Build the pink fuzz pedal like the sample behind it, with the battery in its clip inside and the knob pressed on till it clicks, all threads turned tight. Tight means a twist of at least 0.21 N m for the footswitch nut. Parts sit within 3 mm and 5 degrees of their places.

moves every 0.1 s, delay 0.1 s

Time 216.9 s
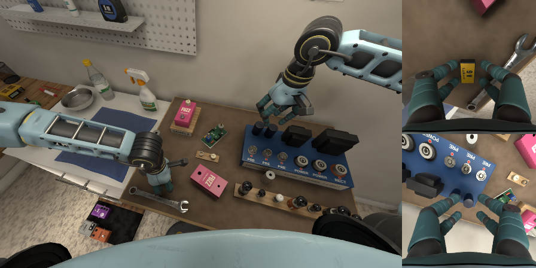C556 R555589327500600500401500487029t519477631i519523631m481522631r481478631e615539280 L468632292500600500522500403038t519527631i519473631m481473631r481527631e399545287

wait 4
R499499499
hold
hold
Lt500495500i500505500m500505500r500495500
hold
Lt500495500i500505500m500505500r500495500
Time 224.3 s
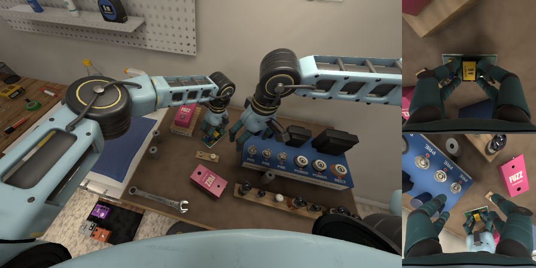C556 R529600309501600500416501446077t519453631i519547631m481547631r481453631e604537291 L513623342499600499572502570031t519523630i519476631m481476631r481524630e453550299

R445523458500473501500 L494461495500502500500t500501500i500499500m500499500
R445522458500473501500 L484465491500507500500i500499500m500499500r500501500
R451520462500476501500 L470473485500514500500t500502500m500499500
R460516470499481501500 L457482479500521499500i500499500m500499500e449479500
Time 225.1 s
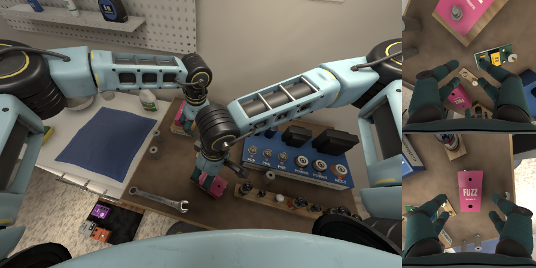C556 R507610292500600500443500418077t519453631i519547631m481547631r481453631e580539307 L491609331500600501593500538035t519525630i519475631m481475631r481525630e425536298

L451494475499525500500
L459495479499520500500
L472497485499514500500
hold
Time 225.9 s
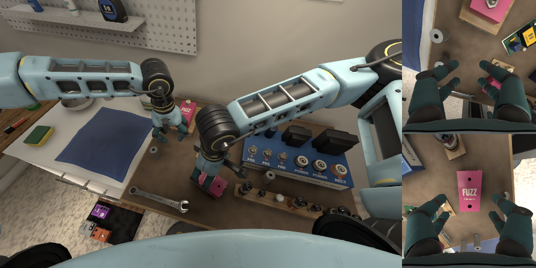C556 R507610292500600500443500418077t519453631i519547631m481547631r481453631e580540307 L475607324500600500599500511035t519525630i519475631m481475631r481525630e408534291

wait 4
L501499499
hold
hold
hold
R499515498 L500500499
R499530498e494511504
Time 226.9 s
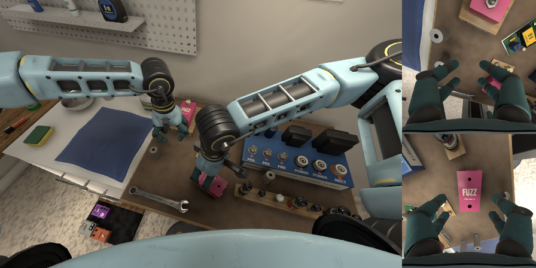C556 R507610292500600500443500418077t519453631i519547631m481547631r481453631e579540307 L475606324500600500599500511035t519525630i519475631m481475631r481525630e408534291

R499541498501499500500
R500542498
R500535498
R500526498
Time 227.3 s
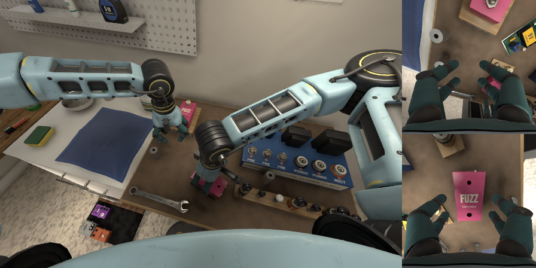C556 R506624291500600500443500418077t519453631i519547631m481547631r481453631e576547309 L475607323500600500599500511035t519525630i519475631m481475631r481525630e408535291

R500514499
hold
R500501499
hold
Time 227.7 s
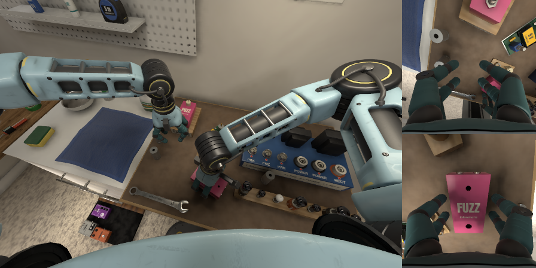C556 R506630291500600500443500418077t519453631i519547631m481547631r481453631e576549309 L475607324500600500599500511035t519525630i519475631m481475631r481525630e408535291

hold
Rt500511500i500488500m500489500r500512500 Lt500499500i500504500m500503500r500497500
Lt500492498i500514496m500514496r500487497
Rt500510500i500489500m500489500r500511500 Lt500497500i500506499m500505499r500495499
Rt500505499i500492499m500492499r500509499 Lt500489497i500516495m500516495r500484495
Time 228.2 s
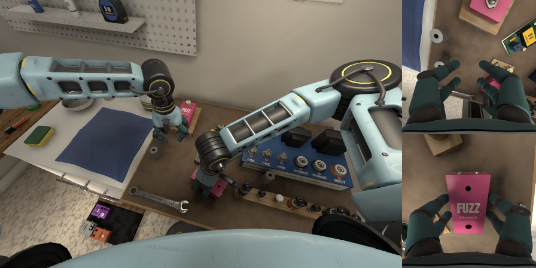C556 R506630291500600500443500418059t519462631i519538631m481539631r481462631e576549309 L475607324500600500599500511023t519521630i519482629m481482629r481519629e408535291

Rt500512498i500480497m500481497r500520497 Lt500502501i500494502m500494502r500505502
Rt500520496i500468492m500469492r500531492
Rt500521495i500467490m500468491r500533491 L498499499500508500500t500506502
Rt500520496i500468491r500531491 L493499499500521500500
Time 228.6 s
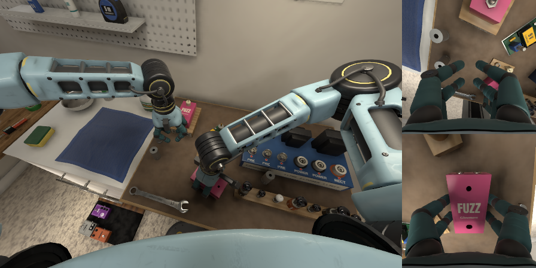C556 R506630291500600500443500418054t519465631i519535631m481535631r481465631e576549309 L475607324500600500599500510025t519521630i519480630m481480630r481520630e408535291

Rt500517497i500471493m500472493r500528493 L488500498501534500500
R500498499t500515497i500474494m500475494r500525494 L485500498501542500500
R500491500t500514498i500476495m500477495r500523495 L485500497500545500500
R501479501t500513498i500478495m500478495r500522495 L485499497500546500500
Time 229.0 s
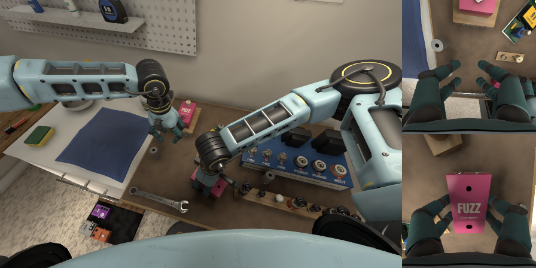C556 R506629291500600500443500418054t519465631i519535631m481535631r481465631e576549309 L471607323500600500593500464029t519523631i519477631m481477631r481523631e404536289

R502469508500491500500m500479495 L485499498500545500500e490502493
R504463519500475500500 L487499498500541500500
R506461529500461500500i500477495m500478495 L490500498500531500500
R507461535500453500500
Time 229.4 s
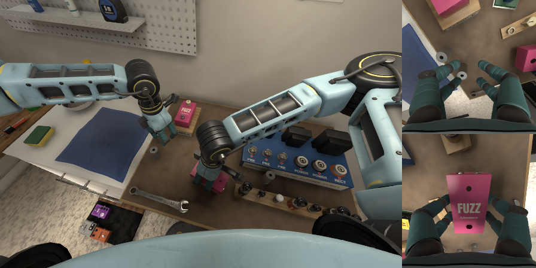C556 R507618296500600501458500409054t519465631i519535631m481535631r481465631e581542307 L466607323501600500568500427029t519523631i519477631m481477631r481523631e400536286

R508467538500451500500 L498500499
R508477542500450500500e511492494
R509489546500450500500e509497496
R510500549501450500500
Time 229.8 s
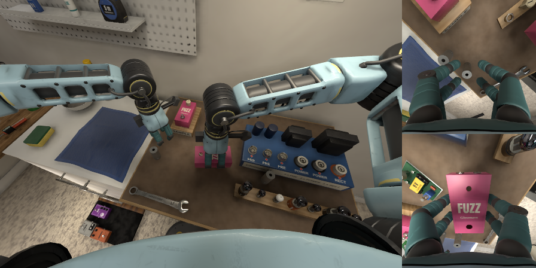C556 R510608309500600500516500401054t519465631i519535631m481535631r481465631e585539305 L465607323501600500561500420029t519523631i519477631m481477631r481523631e400537286

R510506547501454500500
R509508541501460500500
R507507530501471500500
R504504516501483500500
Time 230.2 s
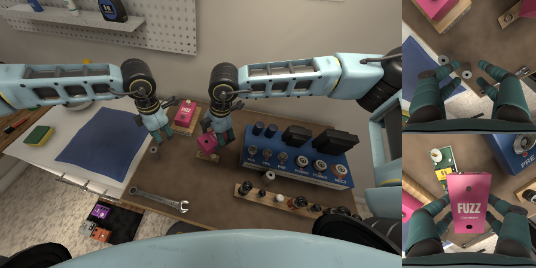C556 R513610326499600499566500425054t519465631i519535631m481535631r481465631e586541305 L465607323501600500561500421029t519523631i519477631m481477631r481523631e400537286

hold
R500500500
R500499499501500500500
hold
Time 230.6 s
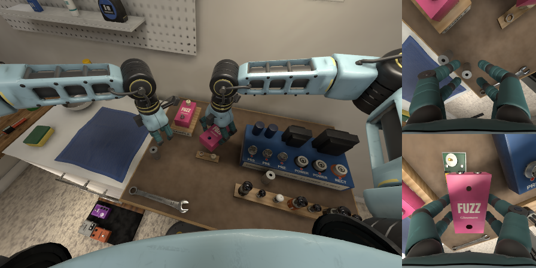C556 R514610328499600500571500430054t519465631i519535631m481535631r481465631e586542305 L465607323501600500561500421029t519523631i519477631m481477631r481523631e400537286

R500499499
hold
hold
R500500511
R501502524500501500500
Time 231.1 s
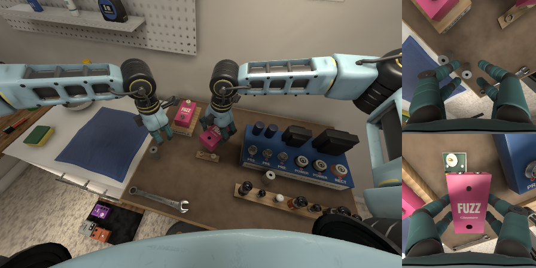C556 R514610329499600500571500429054t519465631i519535631m481535631r481465631e585542305 L465607323501600500561500421029t519523631i519477631m481477631r481523631e400537286

R501506534
R501511536501501500500
R501520525
R501528513
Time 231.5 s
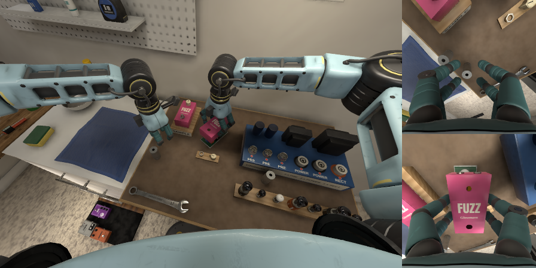C556 R514614340500600500570500429054t519465631i519535631m481535631r481465631e581545307 L465607323500600500561500421029t519523631i519477631m481477631r481523631e400537286

R500528503
R500524500
R500519499
R500516499
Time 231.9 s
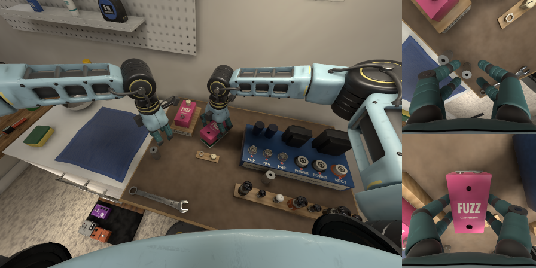C556 R514624342500600500570501429054t519465631i519535631m481535631r481465631e580549308 L465607323501600500561500421029t519523631i519477631m481477631r481523631e400537286

R501514499
R501517499
R501515499t500515497i500476494m500477495r500525494
Rt500516498i500474494m500475495r500526494
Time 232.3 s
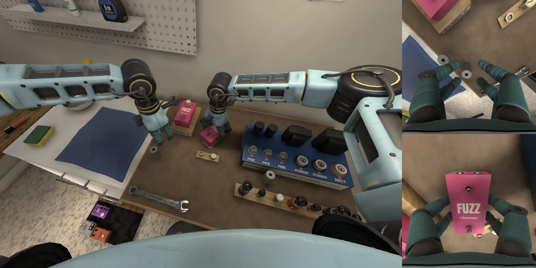C556 R514628342500600500570500429054t519465631i519535631m481535631r481465631e579551308 L465607323501600500561500421029t519523631i519477631m481477631r481523631e400537286

hold
Rt500515498i500474494m500475495r500525494
R500500499
Ri500476494m500477495r500524494
Rt500507499i500487498m500488498r500512498
Rt500499500i500499500m500499500r500500501
Rt500498500i500502500m500502500r500498500
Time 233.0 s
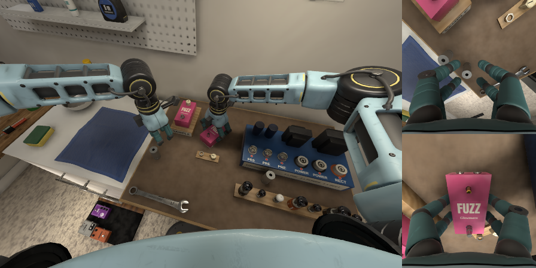C556 R514628342499600501570501429056t519464631i519536631m481536631r481464631e580551308 L465607323501600500561500421029t519523631i519477631m481477631r481523631e400537286

Rt500496500i500504500m500504500r500496500
Rt500490500i500510500m500510500r500490500
Rt500490500i500511500m500511500r500490500
Rt500493500i500507500m500507500
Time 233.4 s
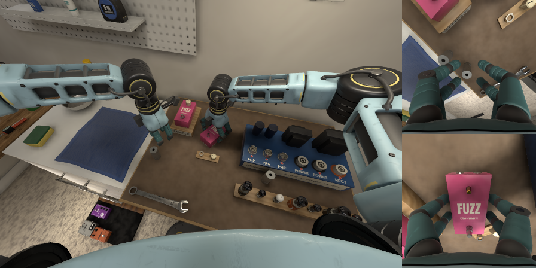C556 R514629342500600501570501429075t519454631i519546631m481546631r481455631e579551308 L465607323501600500561500421029t519523631i519477631m481477631r481523631e400537286

Rt500498500r500497500
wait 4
R500493499 L507502498500503501500
R500481499 L518506496499507502500
R501469500498500501500 L533511493499512502500
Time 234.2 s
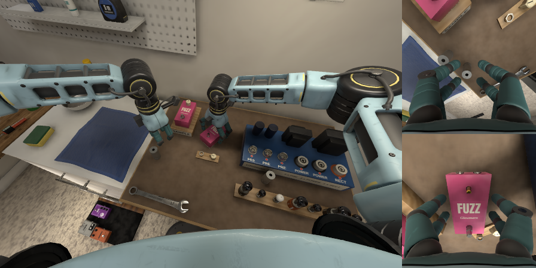C556 R514627342500600501570501429077t519453631i519547631m481547631r481453631e580550308 L467607322500600500559500420029t519523631i519477631m481477631r481523631e402537287

R503461501495500504500e507483497 L547516491498517503500
R511466509488500511500 L555518490498520503500
R524480522480500520500 L557520489498521504500
R532494530477500524500 L552517490499519503500e553509519
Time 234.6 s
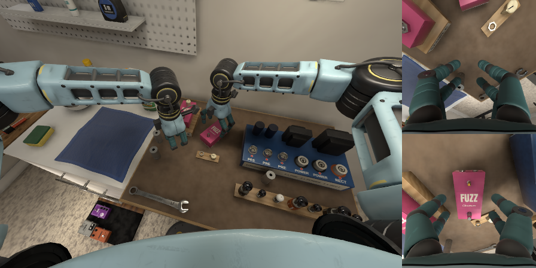C556 R516615343492599492570500429077t519453631i519547631m481547631r481453631e584547306 L482612320496600498542500409029t519523631i519477631m481477631r481523631e418539296

R532504529479500523500 L541514491499515502500e541505512
R523506520485500516500 L527509494500510501500e528504507
R511504509
R503501502498500503500
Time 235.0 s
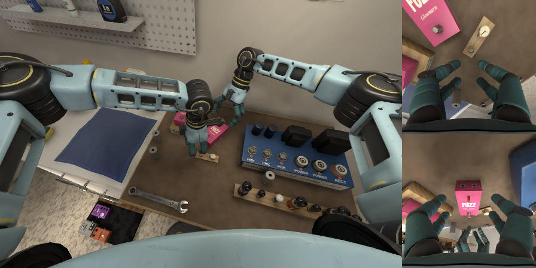C556 R524616352468590469570500429077t519453631i519547631m481547631r481453631e583555306 L495618317492600497526500403029t519523631i519477631m481477631r481523631e429541299

hold
hold
L500500499
hold
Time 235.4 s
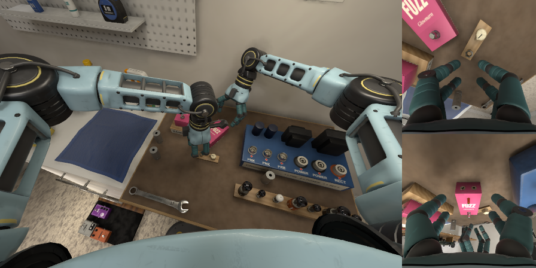C556 R525617353467589468570500429077t519453631i519547631m481547631r481453631e584555306 L496618317492600498525500403029t519523631i519477631m481477631r481523631e429542299

hold
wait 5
L498510498
L497520497
L497527497
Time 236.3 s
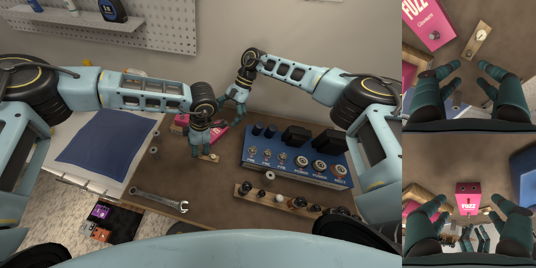C556 R525617353467589468570500429077t519453631i519547631m481547631r481453631e584555306 L496621317492600498525500403029t519523631i519477631m481477631r481523631e429543300

L498527497
L499522498
L500517498
L500510499
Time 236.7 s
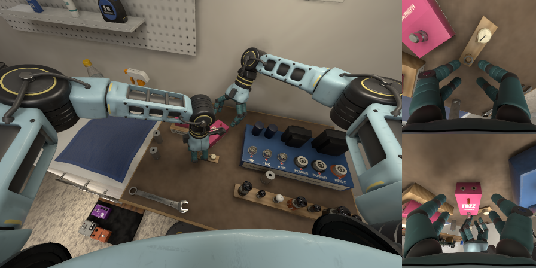C556 R525617352467589468570500429077t519453631i519547631m481547631r481453631e584555306 L495629316492600498525500403029t519523631i519477631m481477631r481523631e430547300

hold
hold
hold
Lt500495500i500506500m500505500r500494500
Lt500498500i500502500m500502500r500498500
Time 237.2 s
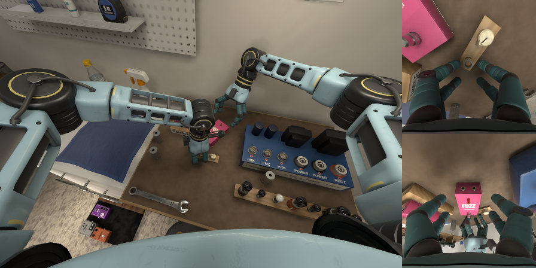C556 R525617353467589468570500429077t519453631i519547631m481547631r481453631e584555306 L495631316492600498525500403029t519523631i519477631m481477631r481523631e430548300

Lt500495499i500508498m500508498r500492498
Lt500496500i500505500m500505500r500495500
hold
Lt500497501i500503501m500503501r500497501
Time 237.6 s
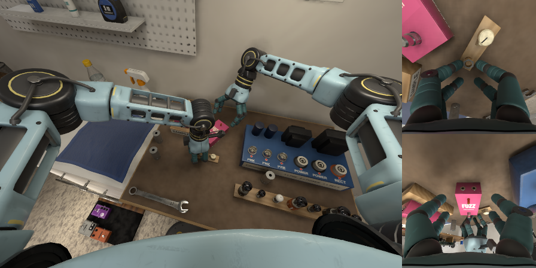C556 R525617352467589468570500429077t519453631i519547631m481547631r481453631e584555306 L495631316492600498525500403017t519517631i519484630m481484630r481516630e430548300

Lt500496500i500498500m500503500r500497500
Lt500497499i500505498m500504498r500495498
Lt500493497i500513495m500511495r500489495
Lt500490495i500521491m500516492r500483492
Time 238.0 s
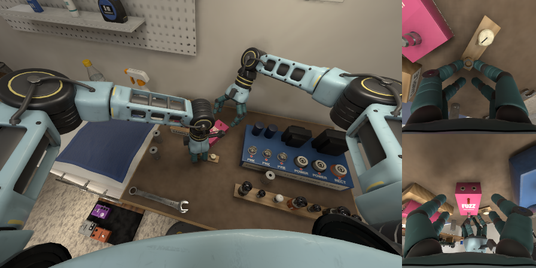C556 R525617352467589468570500429077t519453631i519547631m481547631r481453631e584555306 L495630316492600498525500403012t519514630i519486630m481492628r481508628e430548300

Li500519492
Lt500489496i500519492m500510496
L500496499
L500485499m500510496
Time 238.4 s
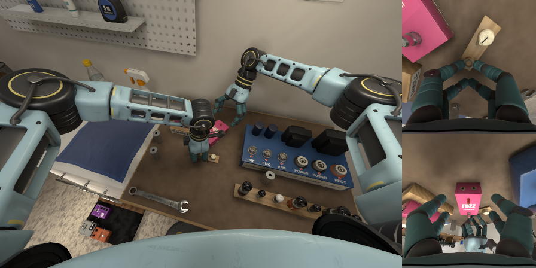C556 R525617352467589468570500429077t519453631i519547631m481547631r481453631e584555306 L495630316492600498525500403011t519514630i519486630m481494627r481505627e430548300

L500474500500497500500
L500473501500485500500
L501478503500471500500
L501484503500459500500
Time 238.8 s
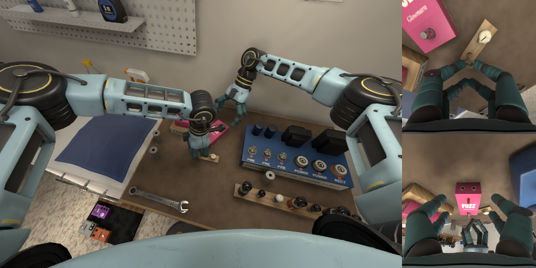C556 R525617353467589468570500429077t519453631i519547631m481547631r481453631e584555306 L496622317493600497540500408011t519514630i519487630m481494628r481505627e429544300

L502487504500454500500
L501488504500452501500
L502489505500451500500e500492499
L502490505500451500500
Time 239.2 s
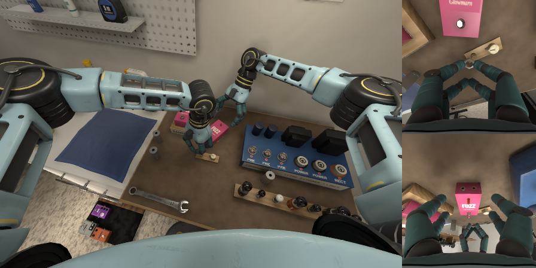C556 R525617352467589468570500429077t519453631i519547631m481547631r481453631e584555306 L497618319495600493583500444011t519514630i519487630m481494628r481505627e429542299

L502491505500451500500
L502491506500451500500
L503492506500451500500
L503494506500450500500
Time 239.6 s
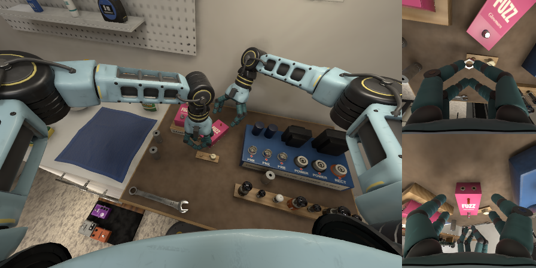C556 R525617352467589468570500429077t519453631i519547631m481547631r481453631e584555306 L498615321501600491600500508011t519514630i519487630m481494628r481505627e429540299

L503495507500450500500
L503496508500451500500
L504497508500451500500
L504498508500451500500
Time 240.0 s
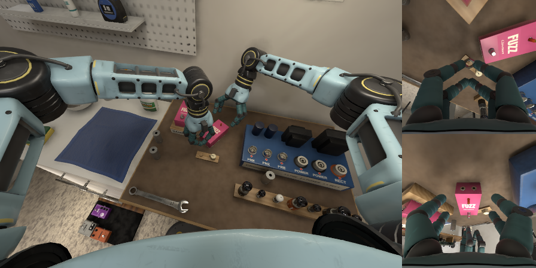C556 R525617352467589468570500429077t519453631i519547631m481547631r481453631e584555306 L499613324505600493578500563011t519514630i519487630m481494628r481505627e428539299

L505499509501451500500
L505499509501451500500e507492500
L505499509500450500500
L504499509500450500500
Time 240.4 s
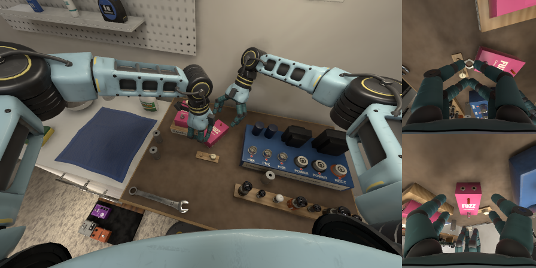C556 R525617352467589468570500429077t519453631i519547631m481547631r481453631e584555306 L501614328508600497529500596011t519514630i519487630m481494628r481505627e430536299

L504500509500451500500
L505499510500451500500
L505499510500451500500
L505499509500451500500
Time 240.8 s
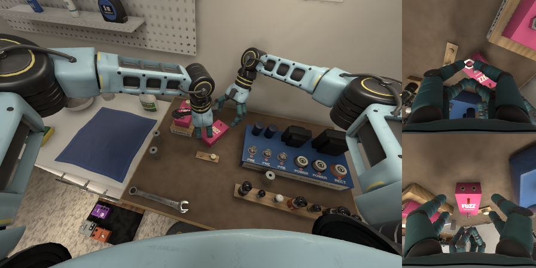C556 R525617352467589468570500429077t519453631i519547631m481547631r481453631e584555306 L503613332508600502470501595011t519514630i519487630m481494628r481505627e433534299

L505500509501450500500
L505501509501450500500
L505501509501450500500
L505502509500451500500e519496499
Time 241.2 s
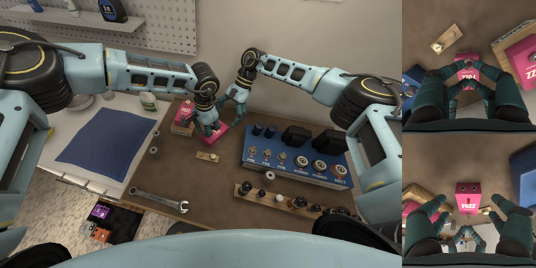C556 R525617352467589468570500429077t519453631i519547631m481547631r481453631e584555306 L505614335505600506426500567011t519514630i519487630m481494628r481505627e438532298

L505502509500452499500e520496499
L504502508500455500500
L503501506501461500500
L502501504501475500500
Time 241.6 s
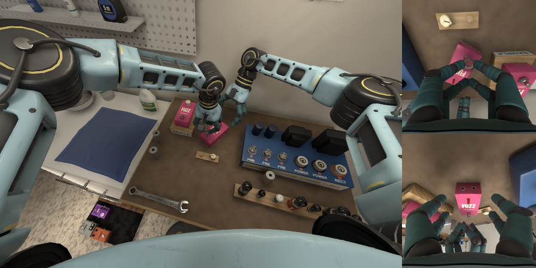C556 R525617352467589468570500429077t519453631i519547631m481547631r481453631e584555306 L507615339501600508401500515011t519514630i519487630m481494628r481505627e444531298

hold
L499500500500496500500
L499499499
hold
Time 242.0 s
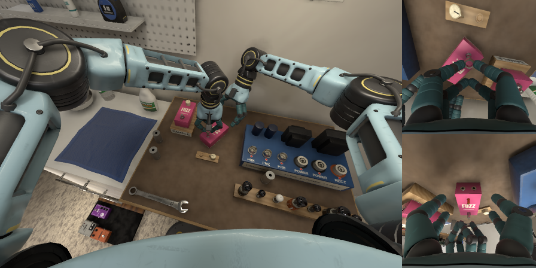C556 R525617352467589468570500429077t519453631i519547631m481547631r481453631e584555306 L507615339500600508400500508011t519514630i519487630m481494628r481505627e446531298

hold
hold
R496507496 L498501500500493499500
R492514493 L498504500500487499500
R490520491 L498508500500488499500
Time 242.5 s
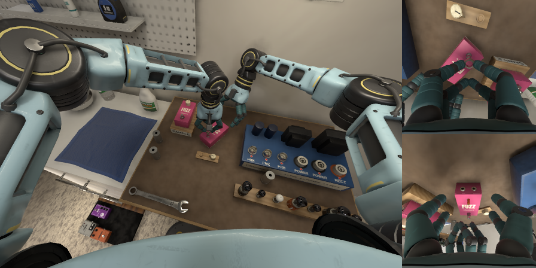C556 R524619352467589468570500429077t519453631i519547631m481547631r481453631e584556306 L507615339500600508400500501011t519514630i519487630m481494628r481505627e446531298

R490521490 L499510500
R491520491 L499511499501498500500
R492518492500500500500 L499510499
R494515493 L499509498
